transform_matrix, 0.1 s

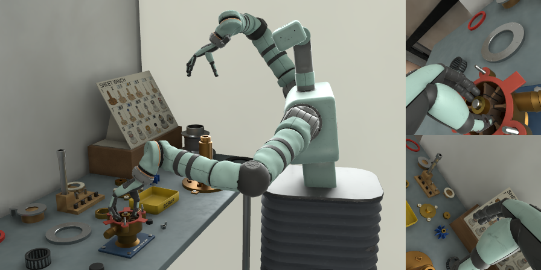R 404 1 442, 0 0 -100, 100 0 0, 81, tips 13 -10 103, 18 89 104, 3 90 105. L 539 465 97, 0 0 -100, -91 -42 0, 32, tips 13 -17 105, 17 -62 105, 3 -61 105. Base. Camera 64 1647 667, 20 -95 -26, -98 -20 -1
right matrix: 0.000 1.000 0.000 0.404 1.000 0.000 0.000 0.001 0.000 0.000 -1.000 0.442; gripper: 0.081; thumb: 0.013 -0.010 0.103; index: 0.018 0.089 0.104; middle: 0.003 0.090 0.105
left matrix: 0.424 -0.906 -0.002 0.539 -0.906 -0.424 0.001 0.465 -0.001 0.002 -1.000 0.097; gripper: 0.032; thumb: 0.013 -0.017 0.105; index: 0.017 -0.062 0.105; middle: 0.003 -0.061 0.105
base: 0.000 0.000 0.000

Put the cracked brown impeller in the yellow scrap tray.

right matrix: 0.000 1.000 0.001 0.404 1.000 0.000 0.000 0.001 0.000 0.001 -1.000 0.442
left matrix: 0.424 -0.906 -0.002 0.539 -0.906 -0.424 0.001 0.465 -0.002 0.001 -1.000 0.097; gripper: 0.028; thumb: 0.013 -0.020 0.105; index: 0.017 -0.059 0.105; middle: 0.003 -0.058 0.105
